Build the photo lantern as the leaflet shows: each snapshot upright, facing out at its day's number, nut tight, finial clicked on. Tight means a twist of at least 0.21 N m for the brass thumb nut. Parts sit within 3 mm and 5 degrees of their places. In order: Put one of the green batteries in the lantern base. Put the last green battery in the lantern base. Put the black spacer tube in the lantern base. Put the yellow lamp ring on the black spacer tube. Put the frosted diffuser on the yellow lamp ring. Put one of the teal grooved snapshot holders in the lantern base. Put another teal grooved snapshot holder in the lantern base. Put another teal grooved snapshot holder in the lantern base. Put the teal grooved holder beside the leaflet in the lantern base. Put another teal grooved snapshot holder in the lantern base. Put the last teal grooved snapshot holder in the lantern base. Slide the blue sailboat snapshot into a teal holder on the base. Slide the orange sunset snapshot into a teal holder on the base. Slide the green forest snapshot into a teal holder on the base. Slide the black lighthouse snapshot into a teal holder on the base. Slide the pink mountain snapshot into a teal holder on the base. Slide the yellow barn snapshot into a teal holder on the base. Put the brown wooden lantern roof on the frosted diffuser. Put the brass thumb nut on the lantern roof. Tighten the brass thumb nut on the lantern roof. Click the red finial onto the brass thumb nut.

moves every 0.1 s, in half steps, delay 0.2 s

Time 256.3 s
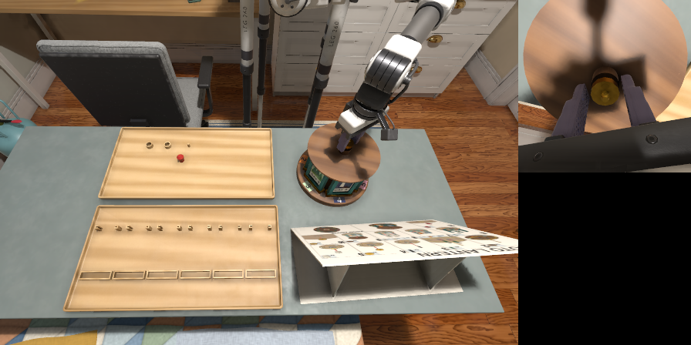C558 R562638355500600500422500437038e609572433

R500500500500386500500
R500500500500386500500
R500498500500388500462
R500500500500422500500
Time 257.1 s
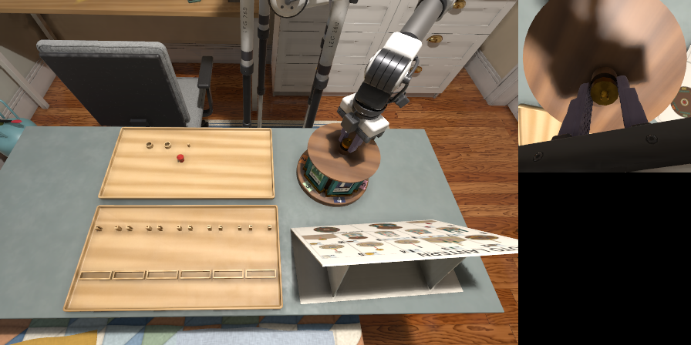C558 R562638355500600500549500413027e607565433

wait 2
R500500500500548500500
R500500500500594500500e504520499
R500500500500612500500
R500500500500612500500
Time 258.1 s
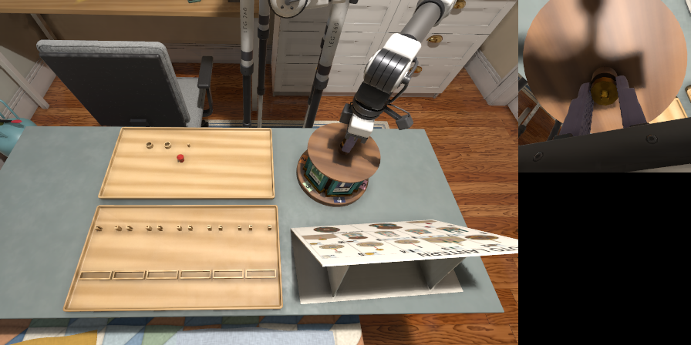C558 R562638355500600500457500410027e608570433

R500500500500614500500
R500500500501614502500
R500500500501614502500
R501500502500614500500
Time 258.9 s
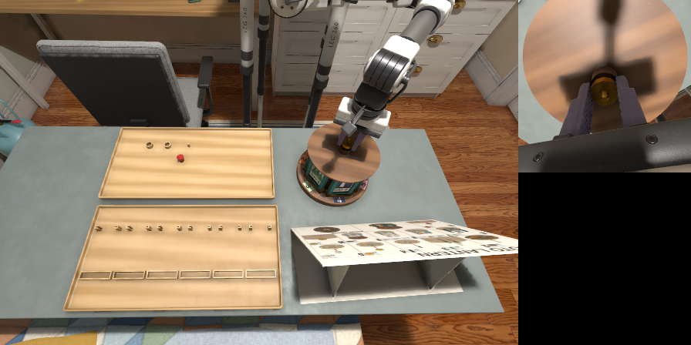C558 R562638355501600499414501552027e609576433

R502500499502614499500
R502500499501614502500
R502500499503614501500
R502500499502614499500
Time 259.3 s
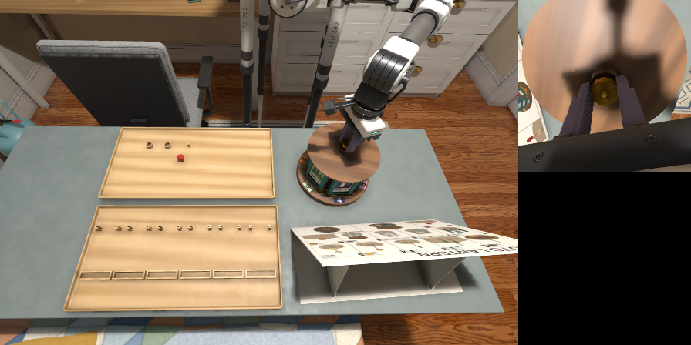C558 R562638355501600499480501598027e610579433

R502500499500614500500
R502500499500614500500e499514496
R502500499500614500500
R502500499500614500500
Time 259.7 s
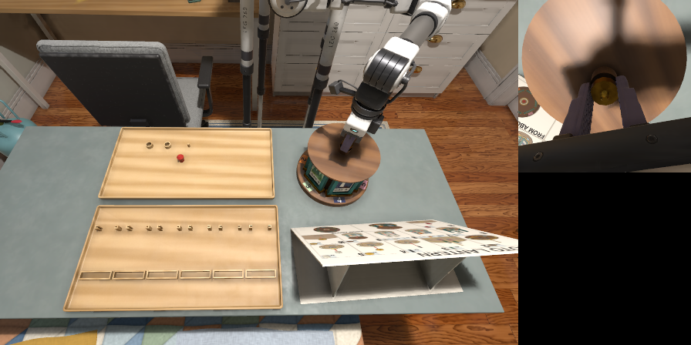C558 R562638355500600499559500580027e610581433

R502500499500614500500
R502500499500606500500
R502500499502576499500
R500500500502542499500
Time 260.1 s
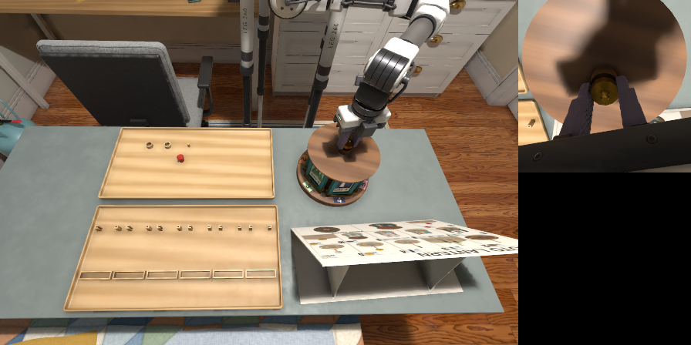C558 R562638355500600499600500510027e610583433

R500500500500516500500
hold
hold
R500500500500500500514
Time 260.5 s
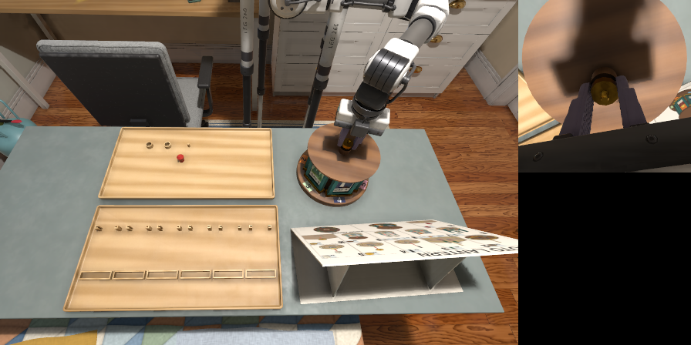C558 R562638355500600500596500472027e610584433

R500500500500500500511
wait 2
R500500500500492500500
R500500500500454500500
R500500500500412500500
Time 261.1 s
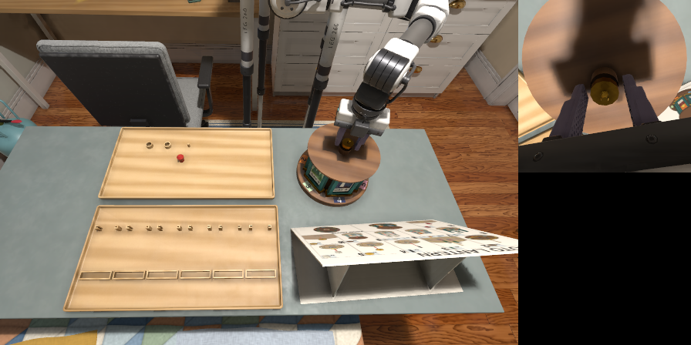C558 R562638355500600500596499472041e610584433

R500500500500390500500e499498498
R500500500500384500500
R500500500500384500500
R500500500500384500500
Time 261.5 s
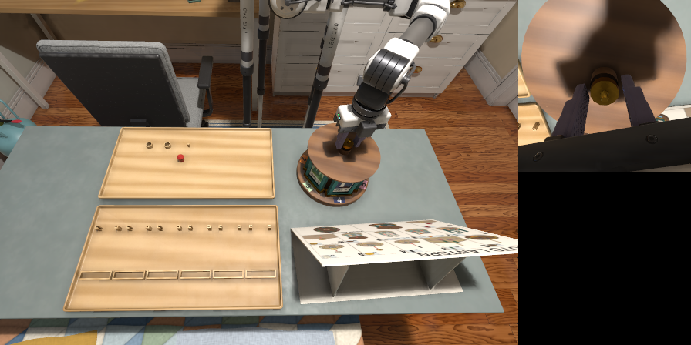C558 R562638355500600500597500525038e610583433

R502500499500384500500
R500500500500386500500
R500500500500386500500
R500500500500384500500e500496500
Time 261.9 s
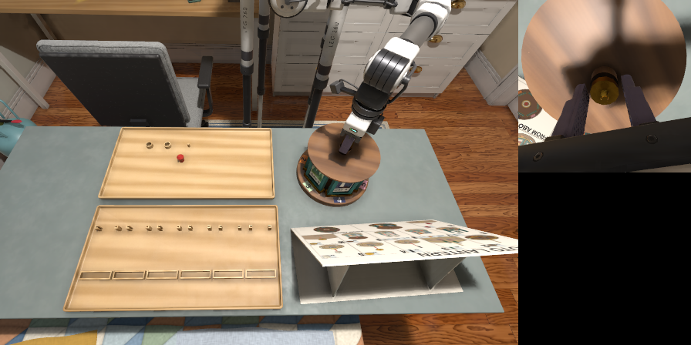C558 R562638355500600500545500589038e610581433

R500500500499384498500
R500500500499386498500
R500500500500386500500
R500500500500384500500
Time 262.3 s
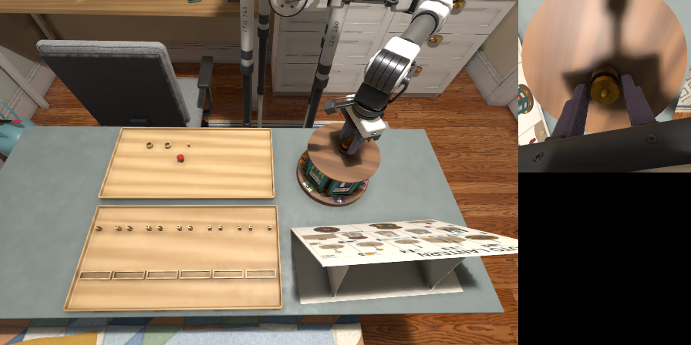C558 R562638355501600500463500593038e610579433

R500500500500384500500
R500500500500384500500
R500500500500384500500
R500500500499386498500e498490501
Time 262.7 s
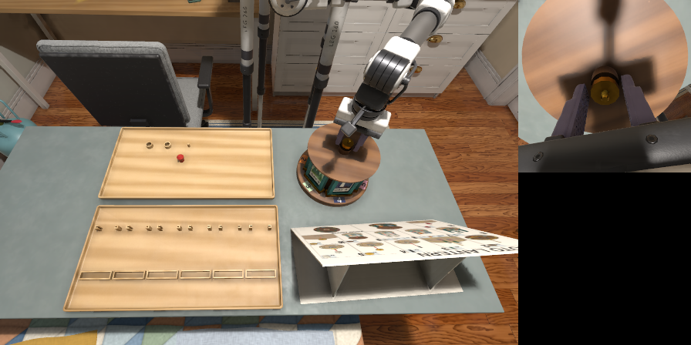C558 R562638355500600500406500534038e609576432

R500500500499386498500
R499498498500384500500
R500498500500384500500
R498500501500386500500
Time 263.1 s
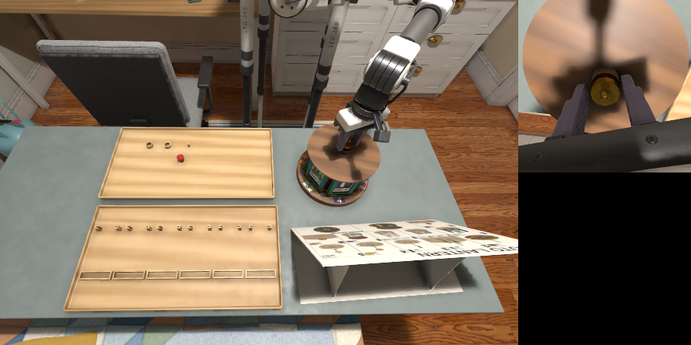C558 R562639355500600500412500452038e609574433

R500500500499386498500e497488499
R500500500499384498500
R500500500500384500500
R500500500500392500462
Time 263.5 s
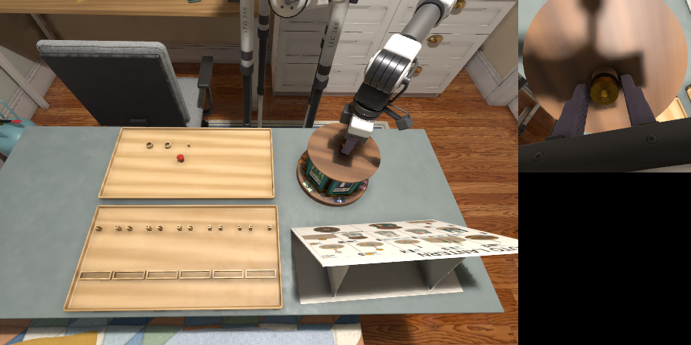C558 R562638355500600500477500403038e608570433

R500500500500432500500
R500500500500474500500
hold
R500500500
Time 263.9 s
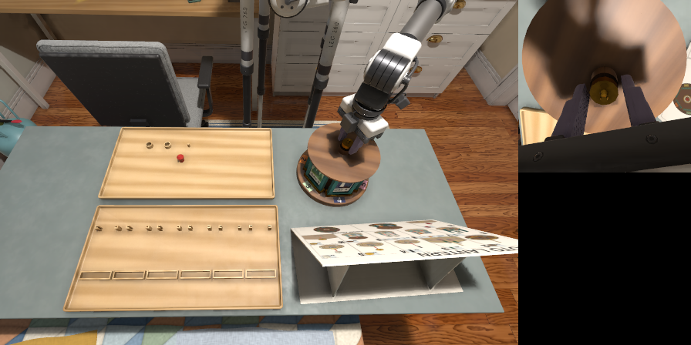C558 R562638355500600500547500412038e608566433

hold
hold
hold
R500500500500548500500
R500500500500594500500
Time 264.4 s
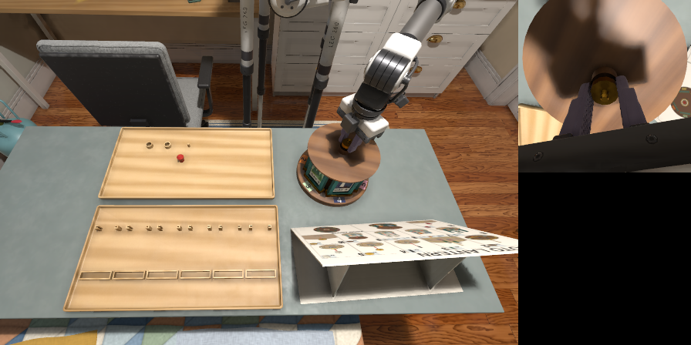C558 R562638355500600500549500413027e608566433

R500500500500612500500
R500500500501612502500e503524497
R500500500501614502500
R500500500501614502500
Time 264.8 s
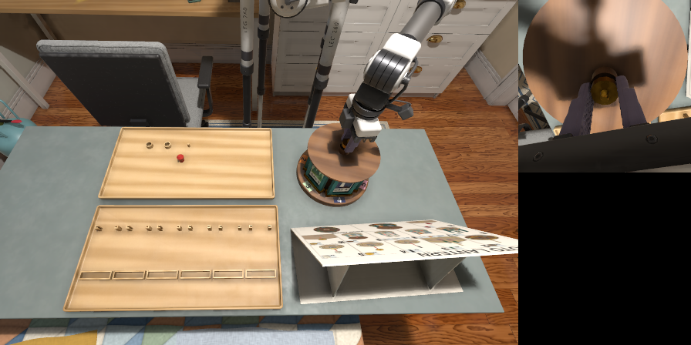C558 R562638355500600500497500400027e608568433

R500500500500614500500
R500500500501614502500
R500500500501614502500
R500500500500614500500
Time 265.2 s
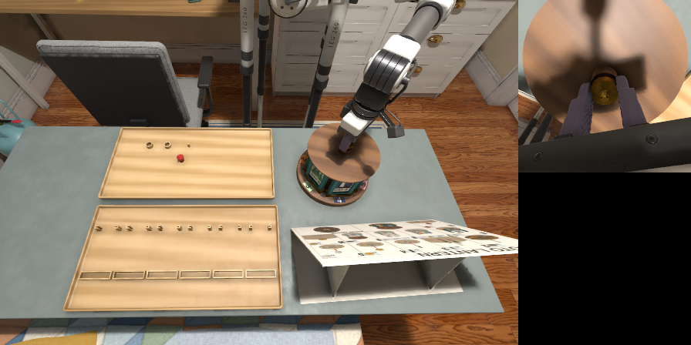C558 R562638355501600500424500435027e609572433

R500500500501614502500
R500500500501614502500
R500500500501614502500e501518497
R500500500501614502500
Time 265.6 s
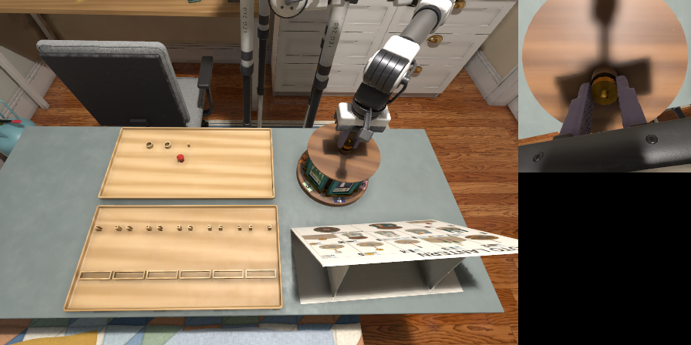C558 R562638355501600500401501513027e609575433

R500500500501614502500
R500500500501612502500
R500500500501612502500
R500500500503614501500
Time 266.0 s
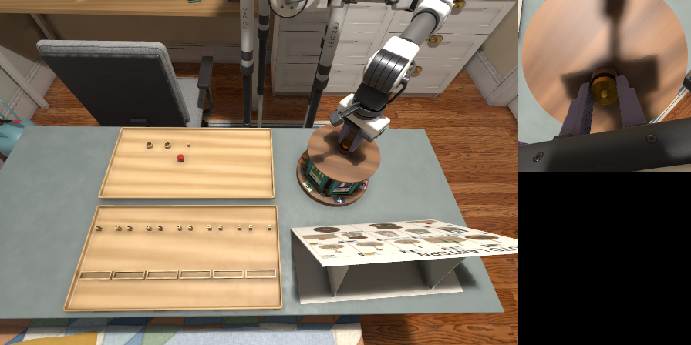C558 R562638355501600500443501582027e610578433

R500500500503614501500
R500500500503614501500
R500500500503614501500
R500500500502614499500
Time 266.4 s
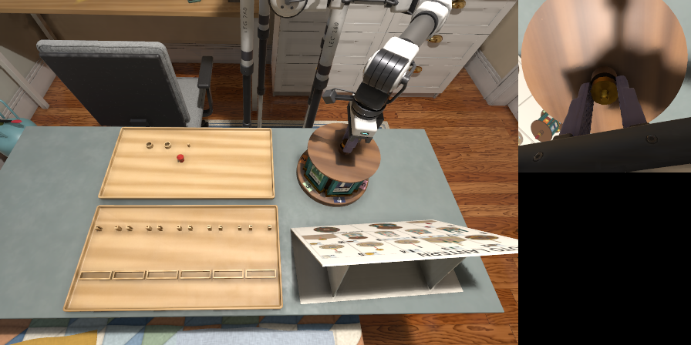C558 R562639355501600499522501598027e610580433

R500500500500614500500e501514497
R500500500500614500500
R500500500500614500500
R500500500500608500500
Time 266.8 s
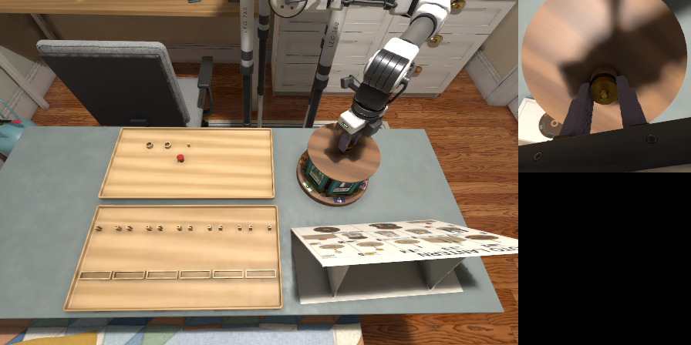C558 R562639355500600499587500549027e610583433

R500500500500576500500
R500500500502542499500
hold
R500500500500504500500
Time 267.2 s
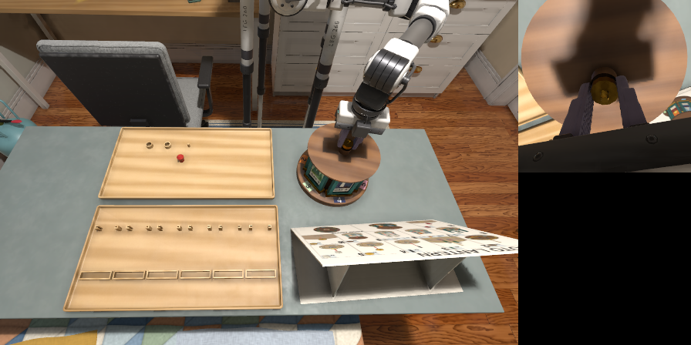C558 R562639355500600499598500479027e610583433

hold
hold
R500496500500500500515
R500496500500500500511
hold
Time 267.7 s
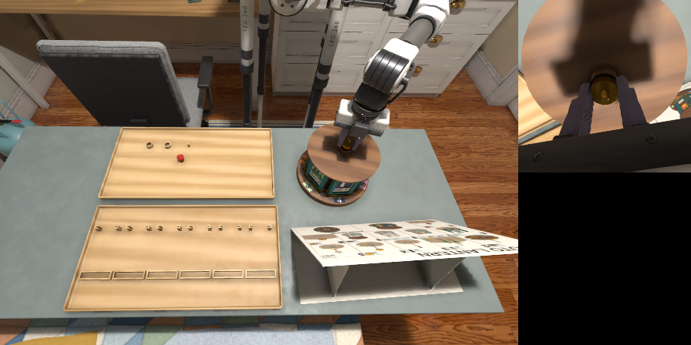C558 R562639355500600500596499472027e610583432

hold
R500500500500474500500
R500500500500430500500
R500500500500398500500
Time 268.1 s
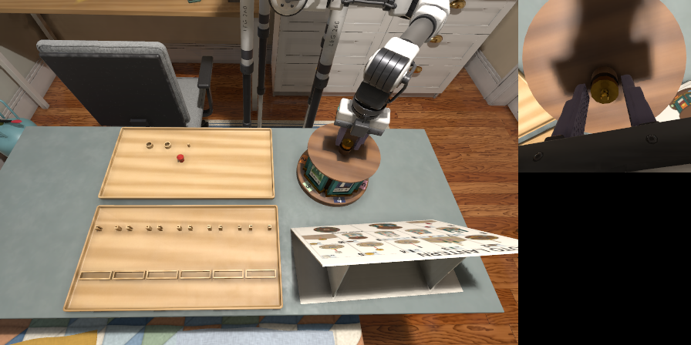C558 R562638355501600500596499473038e610583432

R500500500500386500500
R500500500500384500500
R500500500500384500500e499496498
R502500499500386500500
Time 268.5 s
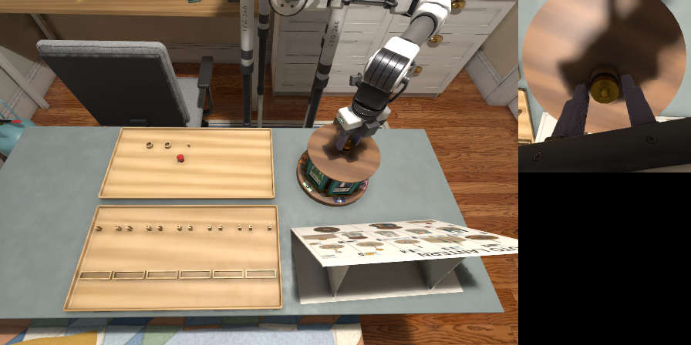C558 R562638355500600500589500545038e610581432

R501500497500386500500
R500500500500384500500
R498500501499384498500
R500500500499386498500e500496500
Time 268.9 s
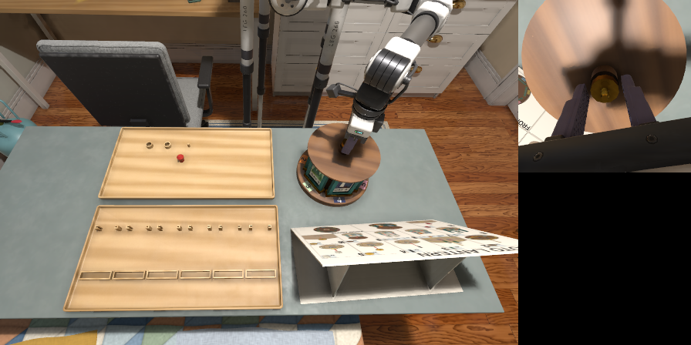C558 R562638355500600500526500597038e610580432

R500500500500386500500
R500500500500384500500
R500500500500384500500
R500500500500384500500
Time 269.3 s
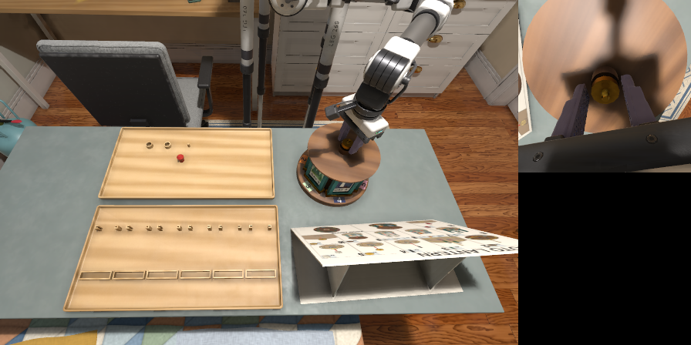C558 R562638355501600500445500583038e610578432

R500500500500384500500
R500500500499386498500e500492500
R500500500499386498500
R500500500500384500500
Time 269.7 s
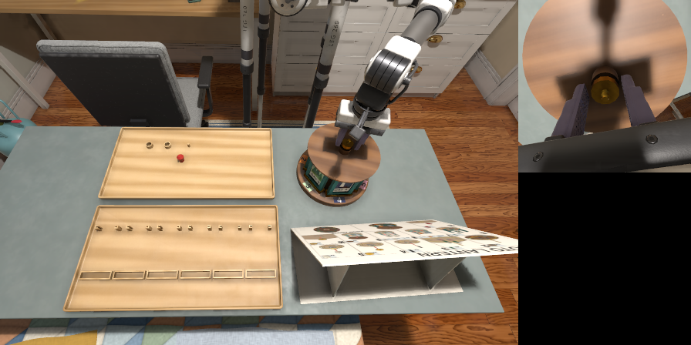C558 R562638355500600500401500514038e609575432

R500498500500384500500
R500500500499386498500
R500500500499386498500e497488499
R500500500500384500500
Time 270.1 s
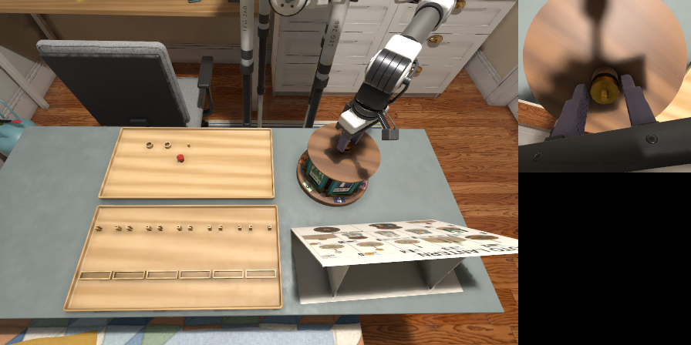C558 R562638355500600500424500435038e609573432

R500500500500384500500
R500500500500384500500
R498500501500386500500
R500500500500410500462e497490499
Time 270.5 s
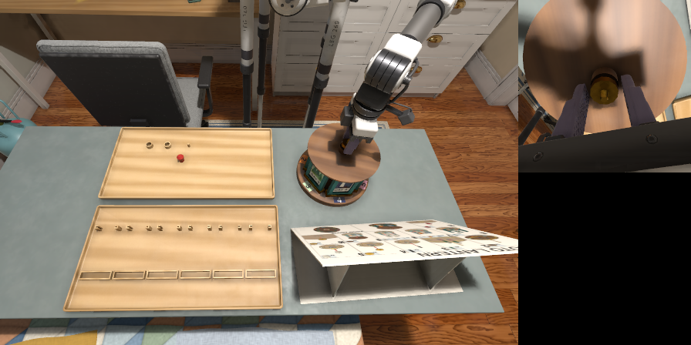C558 R562638355500600500498500400038e609570433

R500500500499454498500
hold
R500500500
hold
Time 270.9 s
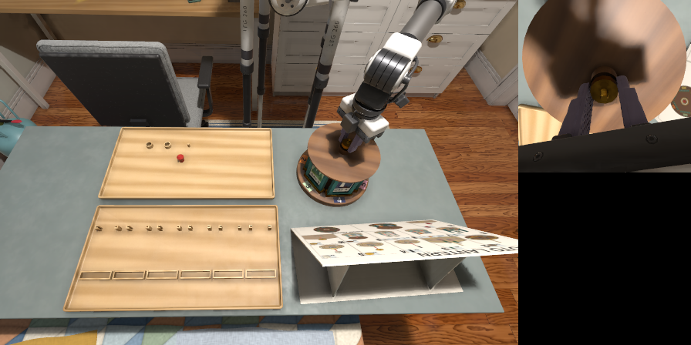C558 R562638355500600500548500412027e608567433

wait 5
R501504497
hold
hold
R501506497500546500500
R501506497501592502500
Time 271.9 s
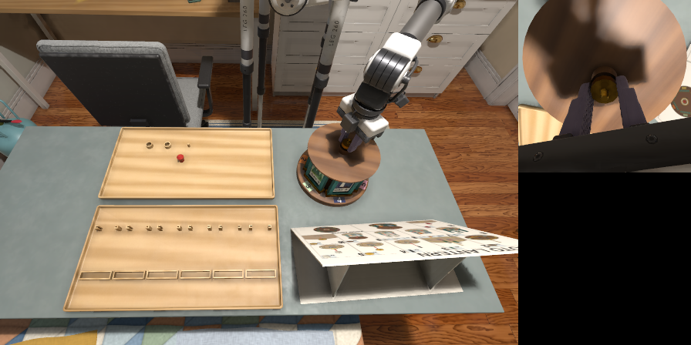C558 R562638355500600500548500412027e608567432

R501506497501614502500
R501506497501616502500
R501506497500614500500
R501506497500614500500e504524499
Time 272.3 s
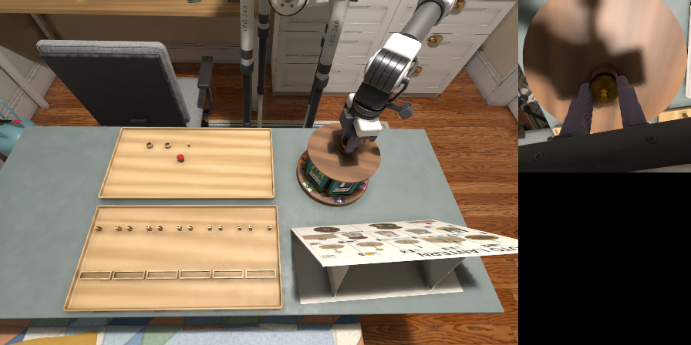C558 R562638355500600500497500400027e608569432

R501506497500616500500
R501506497501616502500
R501506497501614502500
R501506497500614500500
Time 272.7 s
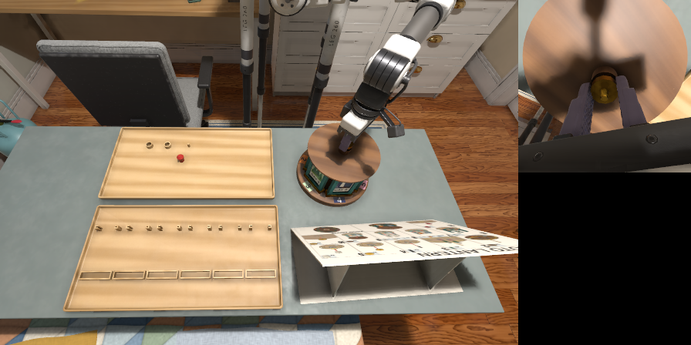C558 R562638355500600500424500435027e609573432

R501506497500616500500
R501506497501616502500
R501506497501614502500
R501506497501614502500
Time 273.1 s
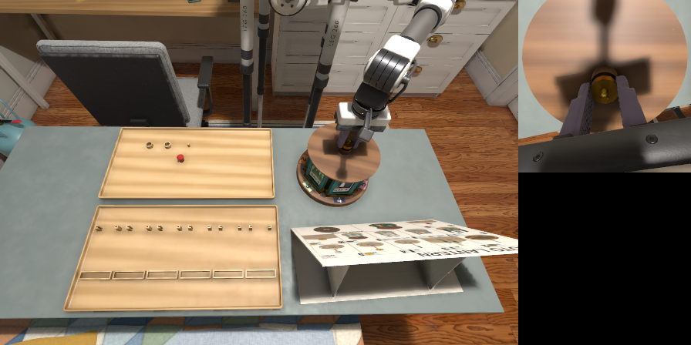C558 R562638355501600500401501513027e609575432

R501506497501616502500e502520499
R499506498501616502500
R499506498501614502500
R499506498501614502500
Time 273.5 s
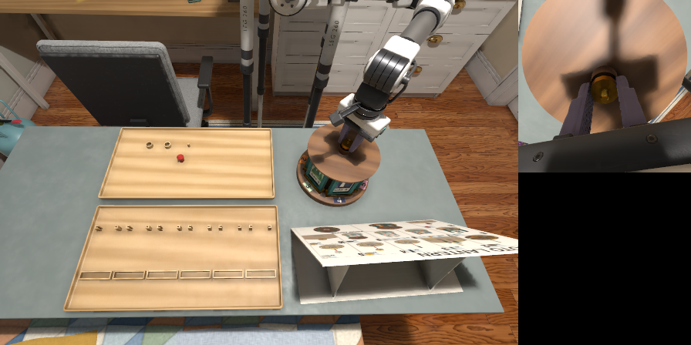C558 R562638355501600500443501582027e610577432

R499506498501616502500
R499506498501616502500
R499506498503614501500
R499506498503614501500
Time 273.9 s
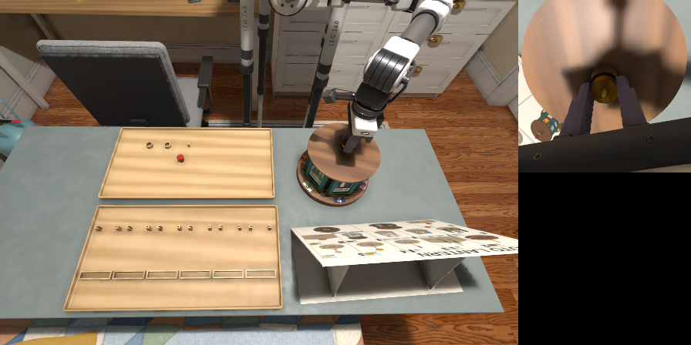C558 R562638355501600499522500597027e610579433

R499506498500616500500
R499506498500616500500e499514498
R499506498500616500500
R499506498501608502500
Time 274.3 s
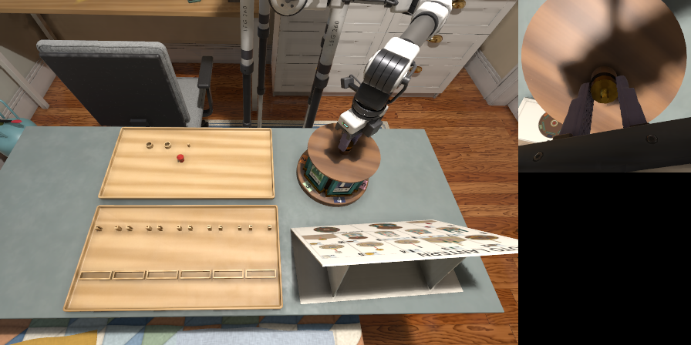C558 R562638355500600500587500549027e610580432

R500504500501578502500
R500504500500542500500
R500504500500518500500
hold
